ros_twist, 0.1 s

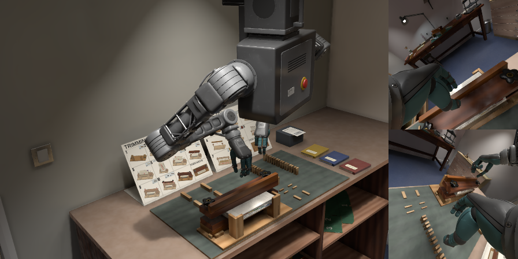R 199 -302 176, 0 0 -100, -28 96 0, 58, tips 15 10 124, 24 83 125, 7 83 125, -10 40 66. L 128 40 232, 2 3 -100, 95 -32 1, 29, tips 15 -25 124, 24 -68 126, 6 -69 125, -10 -40 66. Base. Camera -661 1316 1059, 57 -72 -39, -80 -60 -6

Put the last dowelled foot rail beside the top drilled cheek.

finished: true
